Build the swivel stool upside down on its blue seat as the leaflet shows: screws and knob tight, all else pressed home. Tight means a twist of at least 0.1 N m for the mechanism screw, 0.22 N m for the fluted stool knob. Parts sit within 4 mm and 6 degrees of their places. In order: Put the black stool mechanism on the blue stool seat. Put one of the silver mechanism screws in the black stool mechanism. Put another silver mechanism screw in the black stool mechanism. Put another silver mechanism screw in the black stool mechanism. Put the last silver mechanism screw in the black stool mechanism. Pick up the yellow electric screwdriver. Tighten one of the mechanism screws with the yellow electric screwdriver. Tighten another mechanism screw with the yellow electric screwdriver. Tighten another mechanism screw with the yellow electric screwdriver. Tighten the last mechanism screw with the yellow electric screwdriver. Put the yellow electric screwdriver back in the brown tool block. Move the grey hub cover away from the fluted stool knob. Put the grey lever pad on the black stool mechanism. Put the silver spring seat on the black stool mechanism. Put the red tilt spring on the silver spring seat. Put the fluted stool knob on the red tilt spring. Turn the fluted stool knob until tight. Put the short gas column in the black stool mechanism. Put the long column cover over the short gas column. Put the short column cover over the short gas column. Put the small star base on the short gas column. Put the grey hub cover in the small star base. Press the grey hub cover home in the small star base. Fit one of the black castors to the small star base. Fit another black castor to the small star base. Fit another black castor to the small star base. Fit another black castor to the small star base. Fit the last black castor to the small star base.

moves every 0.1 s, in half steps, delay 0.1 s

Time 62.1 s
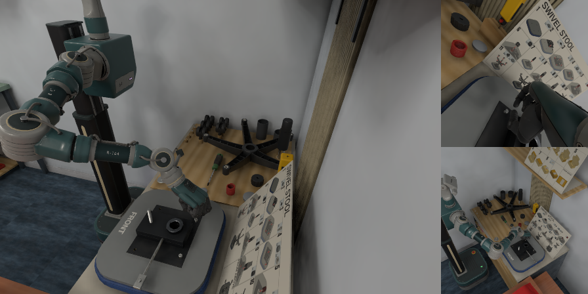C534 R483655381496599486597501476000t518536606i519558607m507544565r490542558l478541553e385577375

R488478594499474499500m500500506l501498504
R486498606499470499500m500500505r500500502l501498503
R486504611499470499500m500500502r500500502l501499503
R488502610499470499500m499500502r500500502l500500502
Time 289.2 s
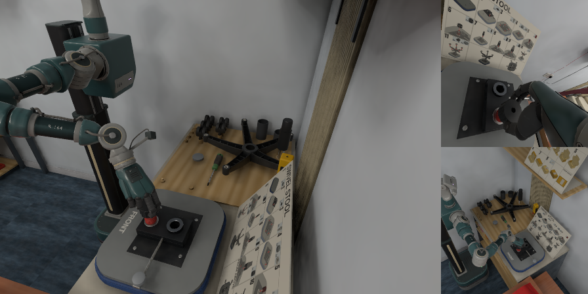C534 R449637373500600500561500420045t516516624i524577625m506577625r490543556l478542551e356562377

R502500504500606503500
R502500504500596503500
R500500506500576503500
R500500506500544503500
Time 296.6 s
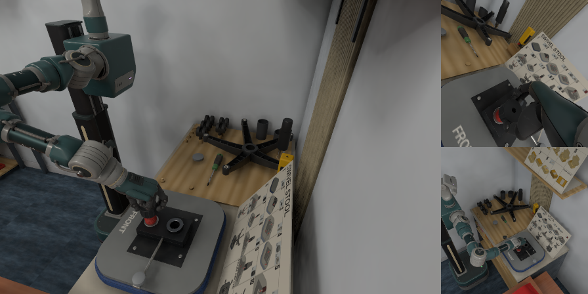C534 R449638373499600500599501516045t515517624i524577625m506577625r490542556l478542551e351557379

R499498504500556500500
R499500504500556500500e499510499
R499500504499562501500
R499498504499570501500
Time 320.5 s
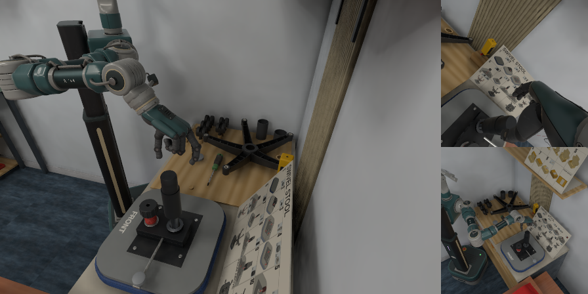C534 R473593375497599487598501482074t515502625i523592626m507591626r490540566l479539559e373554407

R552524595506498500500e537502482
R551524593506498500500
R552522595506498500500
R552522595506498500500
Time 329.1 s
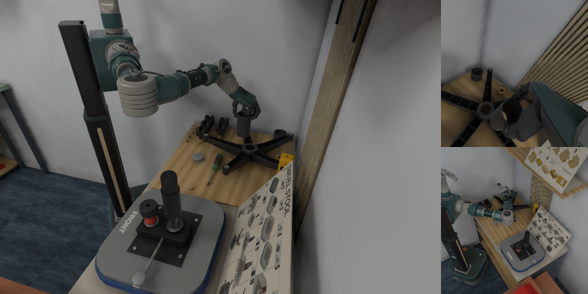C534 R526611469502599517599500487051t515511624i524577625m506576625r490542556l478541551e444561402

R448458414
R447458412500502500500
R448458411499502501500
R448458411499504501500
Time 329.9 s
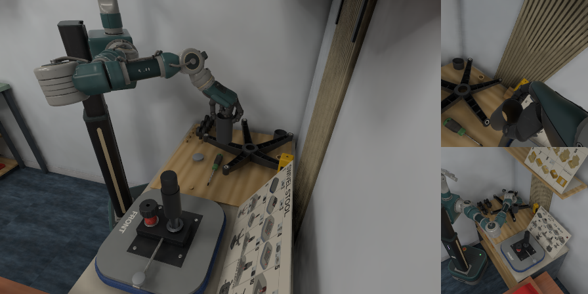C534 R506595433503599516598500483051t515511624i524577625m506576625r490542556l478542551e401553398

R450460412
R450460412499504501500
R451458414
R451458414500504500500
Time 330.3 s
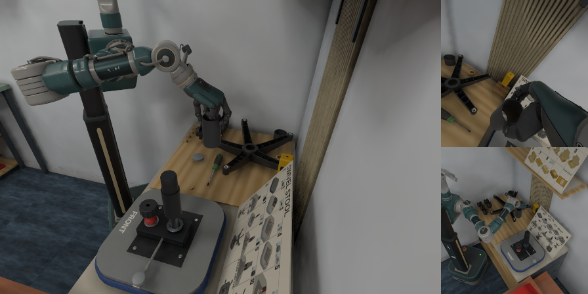C534 R494585411503599516598500480051t515511624i524577625m506576625r490542556l478542551e388554400

R451458414
R451460414500504503500e485506505
R451460414e493508502
R453460415500504500500e496500502
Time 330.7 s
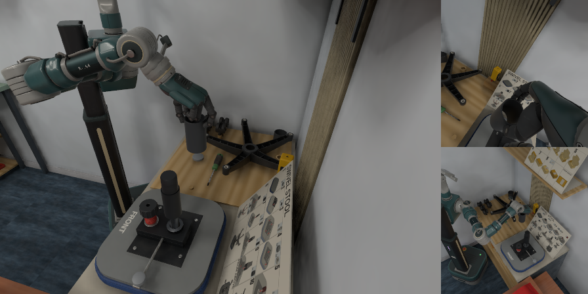C534 R485577394504599517597500478051t515511624i524577625m506576625r490542556l478542551e381555403

R453460415e499492501
R455464422499504501500e507492498
R464490435e508502497
R476518455e501512499
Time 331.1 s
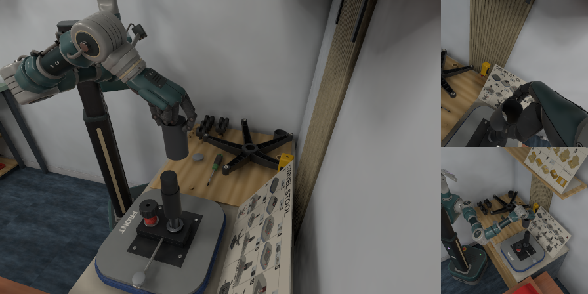C534 R474569375504598517597500475051t515511624i524577625m506576625r490542556l478542551e380555403

R487536478
R497536495
R502522504
R502506504
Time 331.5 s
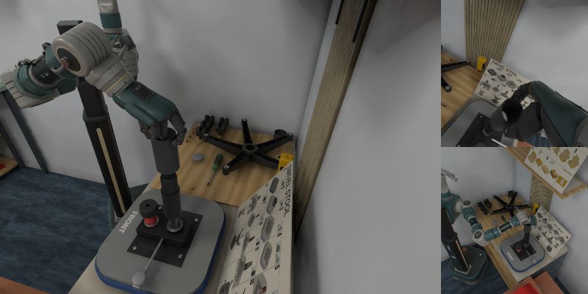C534 R470574367504599517597501474051t515511624i524577625m506576625r490542556l478542551e379558403

hold
hold
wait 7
R504500504
R506500505
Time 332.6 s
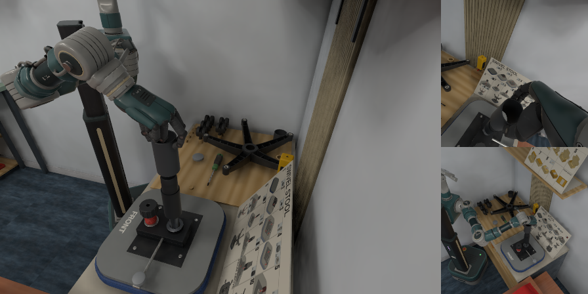C534 R470575367503599516597501474051t515511624i524577625m506576625r490542556l478542551e379558403

hold
hold
hold
R497506503497500500500t502515499i499493499m500494499r500501500e504512498
R497514503494500500500t502512499i499494499m500495499
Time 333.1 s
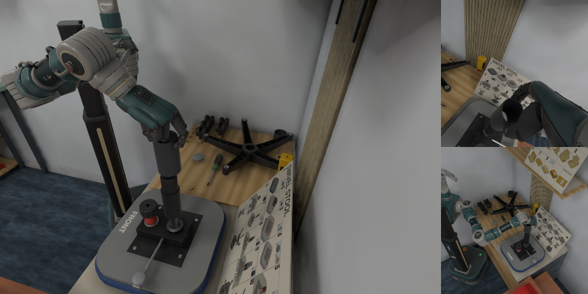C534 R470575367503599516597501474051t515511624i524577625m506576625r490542556l478542551e379558403

R497518503494500500500t501510500i499495500m500496500
R499522504496500502500t500509500
R499534504t500508500i500495500l500500501
R500542503m501496499r500500501
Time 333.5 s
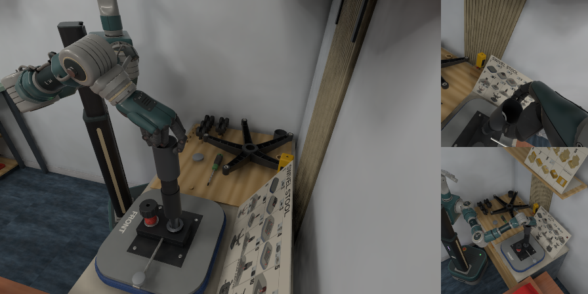C534 R469578367503599513597500474052t516510624i523578626m506577626r490543556l478542551e378561404

R500544503t500508499i500496499m501497499r500499502
R500538503t500507499l501499501
R500528503l501499501
R501518501r500500501l501499501
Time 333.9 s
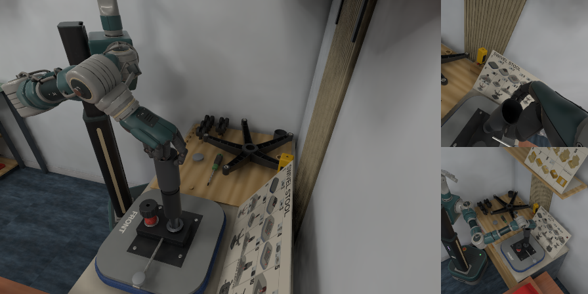C534 R469588367503599513597501474052t516510624i524577625m507577625r490542557l478541552e376565404

R502514504i499497500l501500501
R502516504
R500526503t499507500m500498500r500500501l500500501
R500538500
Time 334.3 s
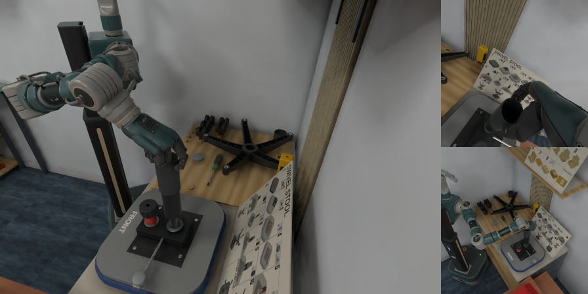C534 R469591367503599513597501474052t516510624i524578625m507576625r490542558l479541553e376566405

R501546501
R500550503
R499548501507500498500
R500542500515500495500
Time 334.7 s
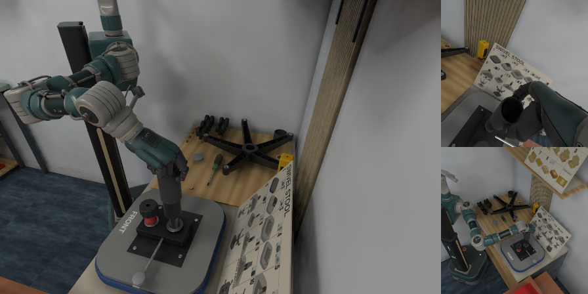C534 R469601367503599513597501474052t515510624i523578626m507576626r490542559l478540554e374570405

R500532500525500493500
R499526499531500493500t502506500r500499500
R499522499535500491500
R499522499535500491500
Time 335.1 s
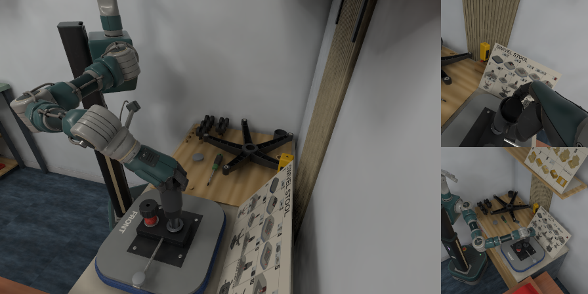C534 R469608366507595529597501474052t514511624i523578626m507577626r490542559l478540554e376577405

R499522499535500491500
R499522499535500491500
R499524499536500489500
R499524499536500489500
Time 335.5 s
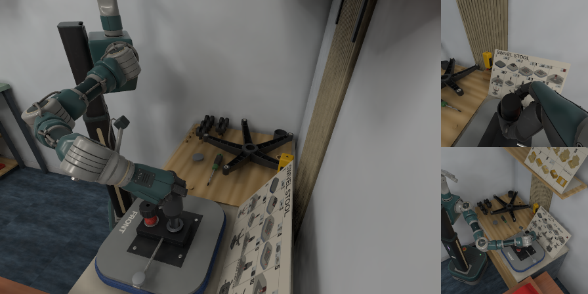C534 R469612366514584553597500474052t515511624i523579626m507577626r490541559l478540554e382583404

R499524499535500491500
R500524500534500492500
R499522501528500493500
R499518501524500494500
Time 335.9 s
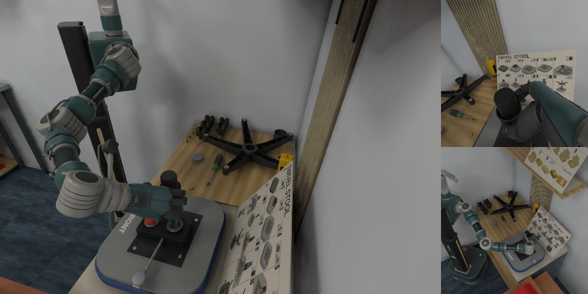C534 R469617365519566572596500474052t516511624i523579626m507578626r490541559l478540554e389589403

R499522504514500496500
R499528504
R499530504
R500530506497498503500
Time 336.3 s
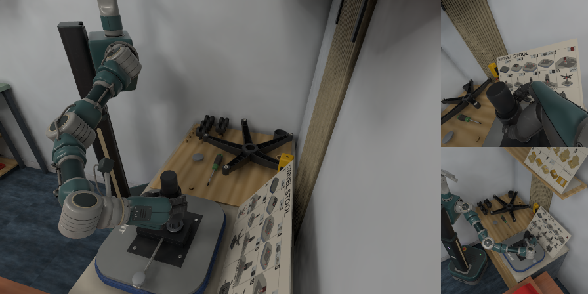C534 R469622365522557579596500474052t516511624i523579626m507578626r490541559l478540554e394593403

R500526506
R499520504497500500500
R499518504
R499516504t500505500i500495499m499495499
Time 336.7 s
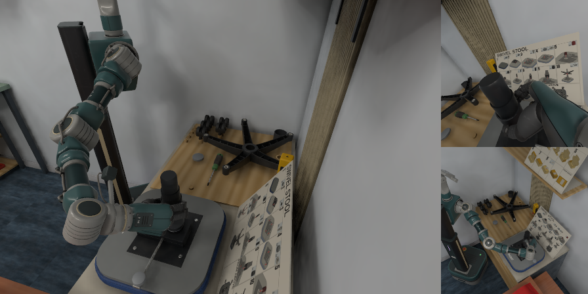C534 R469627365521558579597500474052t516511624i523579626m507578626r490541559l478540554e395595404

R499514504499500501500
R499512504
R499512504
R499510504
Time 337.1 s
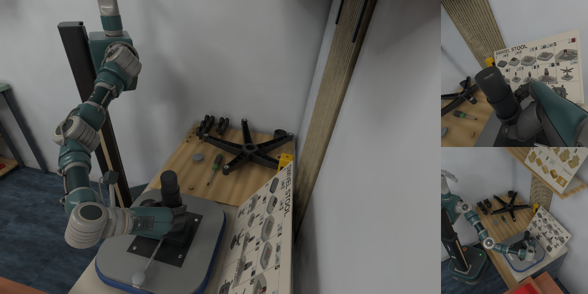C534 R469630365521558579597500474052t516511624i524579625m506578625r490541559l478540554e396596404

R499508504
hold
hold
hold
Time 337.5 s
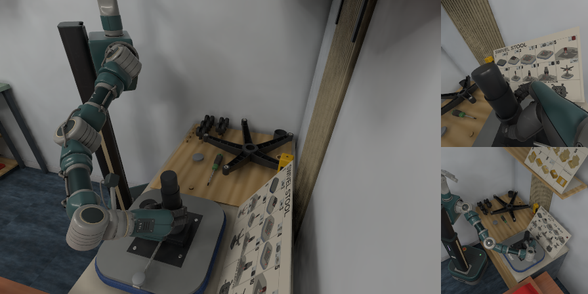C534 R469632365521558579597501474052t516511624i524579625m506578625r490541559l478540554e396597404

Rt500503500i500498500m500498500
Rt501500500i500499500m500499500
Rt500499500i500501500m500501500
Rt500498500i500502500m500502500
Rt500497500i500502500m500502500
Rt500497500i500503500m500503500
Rt500492500i500509500m500511500r500500502l500500502
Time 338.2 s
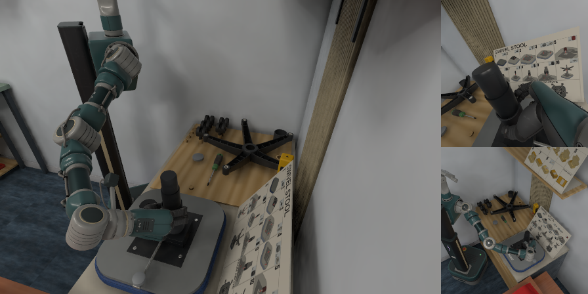C534 R468632365521558579597501474057t516509624i524581625m506580626r490541559l478540554e396597404

Rt499490500i500512500m500514500r500498503l501498503
Rt499493500r500498503
Ri500505500r500499503l501499503
hold
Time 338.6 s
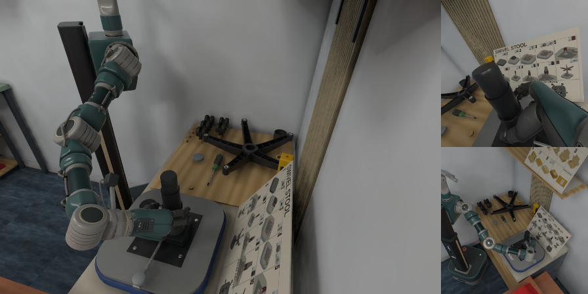C534 R468632365521558579597501474079t515499624i524593625m506593626r490540562l479539556e396597404

Rt500501500r500500502
R498492493r500500502l500500501
R493482472l500500501
R489458461r500501501
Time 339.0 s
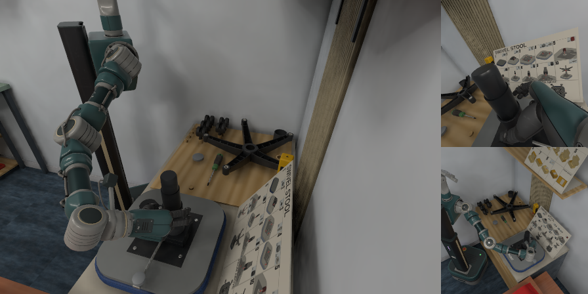C534 R468632365521558579597501474080t515499624i524595625m506595626r490540565l479539558e397596404

R491430462
R495410479
R501398501497498500500e492452491
R509398526493498502500e460458494
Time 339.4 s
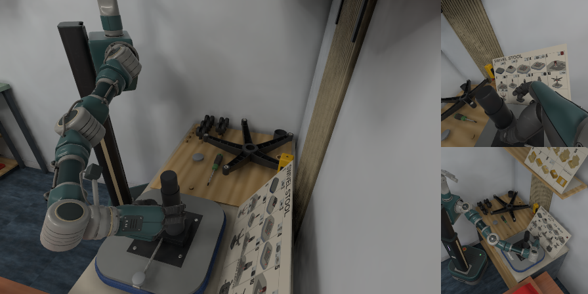C534 R466616356521559578597501474080t515499624i524595626m506595626r490540566l479539559e403587400

R520406550490496502500
R528414568489496501500
R531422576487496499500
R536434583487494499500
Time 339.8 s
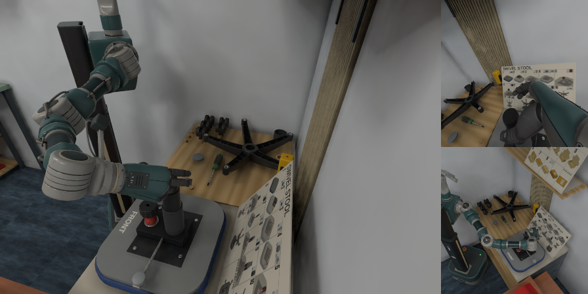C534 R471597366518565574597500477080t515499624i524595626m506595626r490540566l479539559e392580400

R542448588486494501500
R548464594484494499500
R551480596484496499500
R554492599487496499500
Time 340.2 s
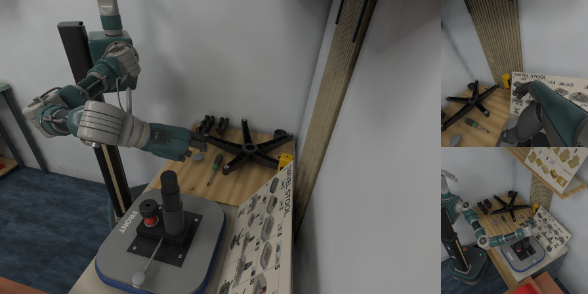C534 R480588385515573567598497481080t515499624i524594626m506595626r490540566l479539559e385578402

R554498599487494499500
R554500599486494501500
R554500599486496501500
R555500597486496501500
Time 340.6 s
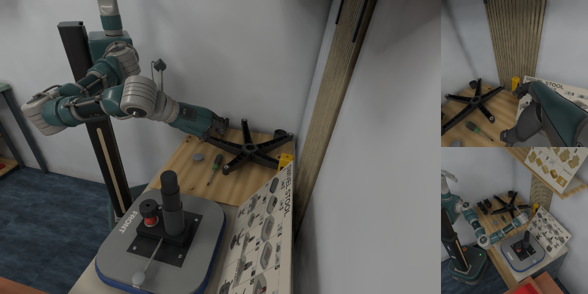C534 R491587405512580559599496486080t515499624i524594626m506595626r490540566l479539559e385576401

R555500597486496501500
R555498597487494499500
R554498599487494499500
R554500599486496501500
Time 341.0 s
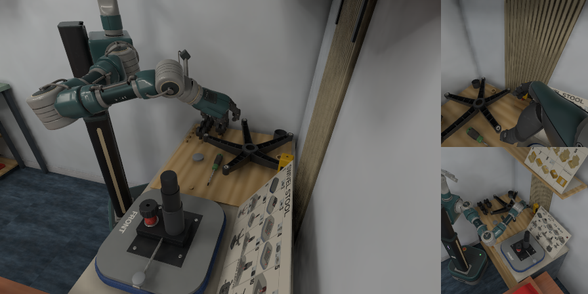C534 R501588423509585552599496489080t515499624i524594626m506595626r490540566l479539559e392570399

R554500599486496501500
R552502598484494499500e585484492
R554506596484494499500
R558512594486496501500
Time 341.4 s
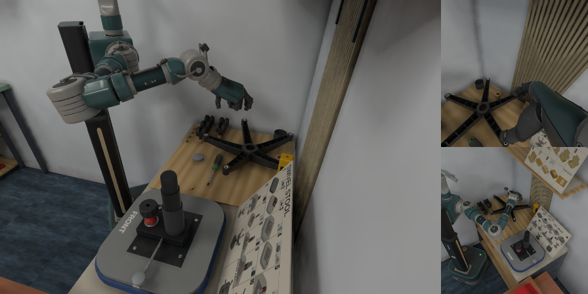C534 R513588443507590543600495494080t515499624i524594626m506595626r490540566l479539559e408564396

R559520593486496501500
R560526589484496499500
R559532585484494499500
R560538580487494499500
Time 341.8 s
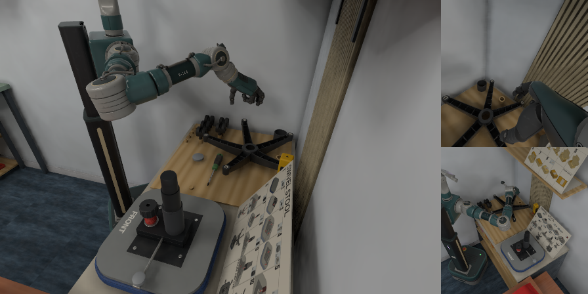C534 R527594464505595532600496499080t515499624i524594626m506595626r490540566l479539559e431562399

R561544576487496499500
R561550573484496499500
R561554570484494499500
R560556567484496499500
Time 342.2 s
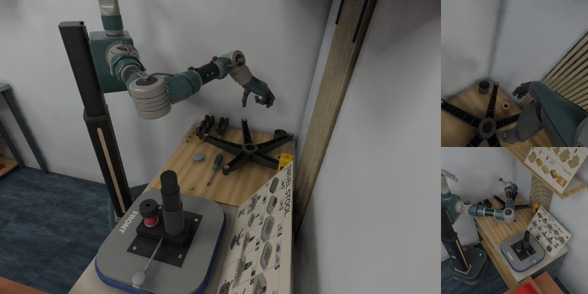C534 R541604479503597522600496503080t515499624i524594626m506595626r490540566l479539559e453565407

R562556566484496499500e580516561
R560558565484496499500
R560556565486494498500
R560560565487494499500
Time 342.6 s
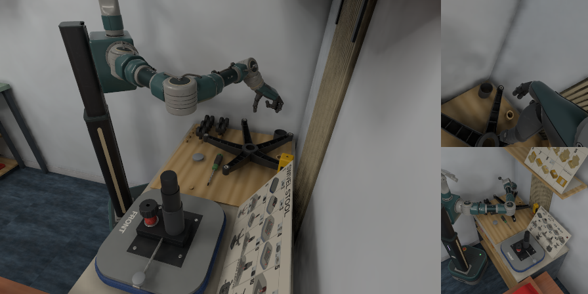C534 R553615491502599513600497507080t515499624i524594626m506595626r490540566l479539559e471569421

R562556566487496499500
R562556566484496499500
R560558565484494499500
R560558565486494498500e545520602
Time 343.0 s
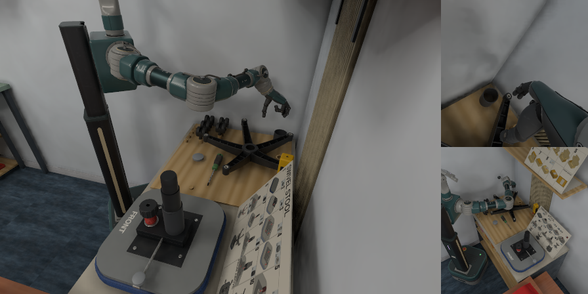C534 R568629506501600501599499512080t515499624i524594626m506595626r490540566l479539559e485575439

R560558562486496498500e539518610
R551558554489496498500
R536564538491498498500
R521564519496498499500
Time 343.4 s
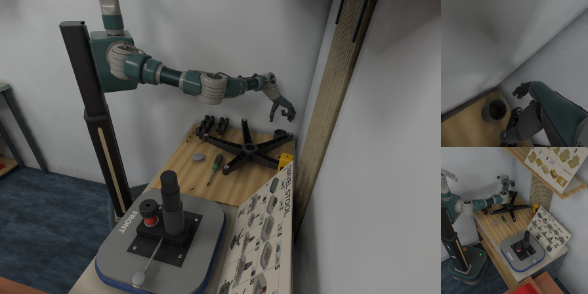C534 R580643519501600492599501515080t515499624i524594626m506595626r490540566l479539559e493579461

R507556507
R499538499
hold
R497502497
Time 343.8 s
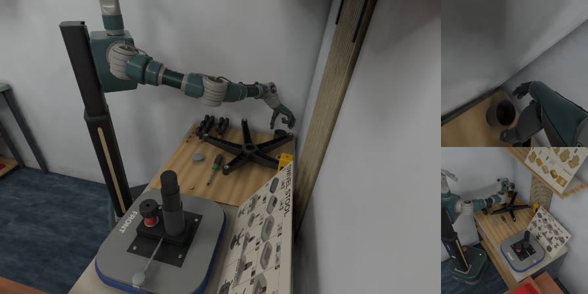C534 R582653520501600491599501516080t515499624i524594626m506595626r490540566l479539559e494585469

hold
hold
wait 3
R494496500
R493496499
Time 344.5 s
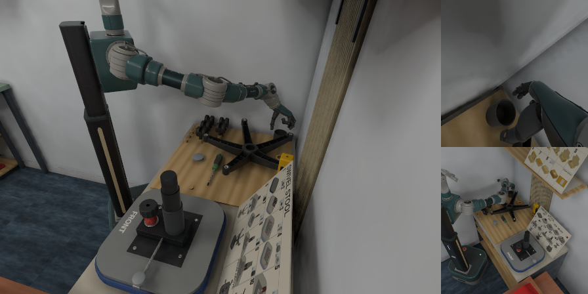C534 R582653520501600491599500516080t515499624i524594626m506595626r490540566l479539559e494585469

hold
hold
hold
R501512501499500499500
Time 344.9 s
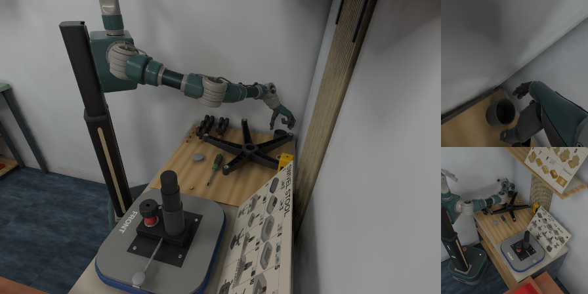C534 R582653520501600491599500516080t515499624i524594626m506595626r490540566l479539559e494585468

R507526501
R506534503
R501532501
R496528499
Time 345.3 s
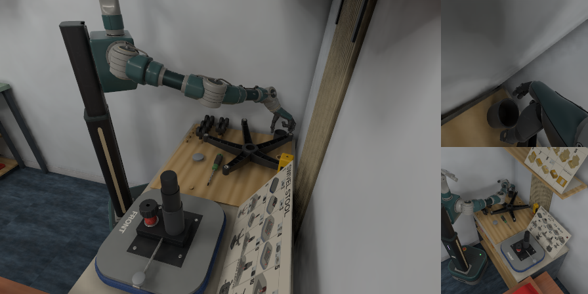C534 R583659520501600490599500516080t515499624i524594626m506595626r490540566l479539559e493587472

R496518499
R496508502
R496502502
hold
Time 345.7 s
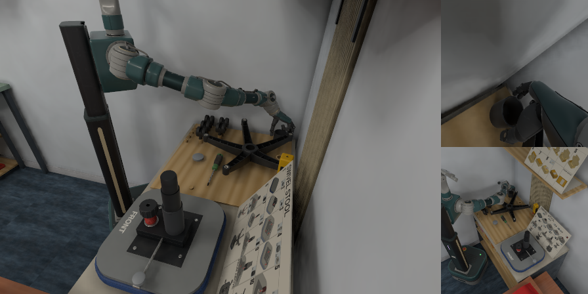C534 R583662520501600490599500516080t515499624i524594626m506595626r490540566l479539559e493590473

hold
Rt500503500i500498500m500498500
Rt500505500i500495500m500496500
Rm500496500
Rt500505500i500495500m500495500
Rt500505500i500495500m500495500
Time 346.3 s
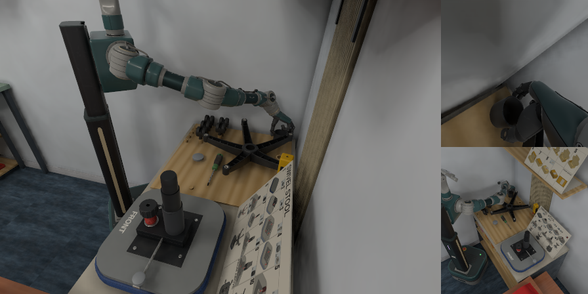C534 R583663520502600490599500516073t515503624i524591625m506592626r490540566l479539559e493590473

Ri500495500m500495500
Rt500504500i500495500m500495500
Rt500504500i500495500m501495500
Rt500499500i500501500m501495500
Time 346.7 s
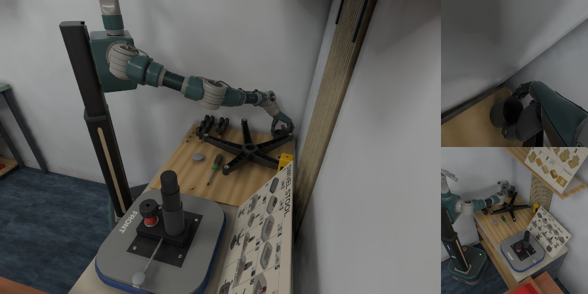C534 R583663520502600490599500516062t515508624i524585625m506585626r490540566l479539559e493590473

Rt500501500i499500500m500499500
Rt500507500i499497500m500498499r500500499
Rt501514500i500494500m500496499r500500497l500501498
R497494500t501516499i500493500m500493499l501500497
R497474500i500493500r500500497l501501497
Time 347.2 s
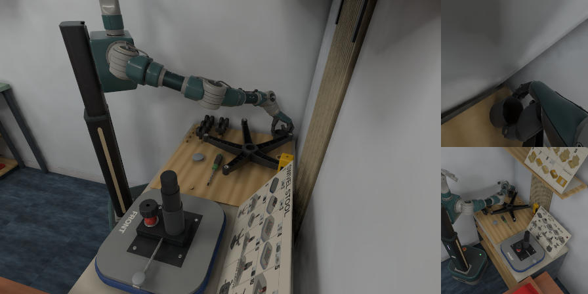C534 R583663520502600490599500516060t515509625i524584626m506583625r490540565l479539559e493590473

R494448500i499492500m499492499r500500497l501501498e506474484
R484424491500502500500l500500498e506462463
R470412479500504500500r500500497l500500498e501454439
R451414465500504500500l500500498e491460420
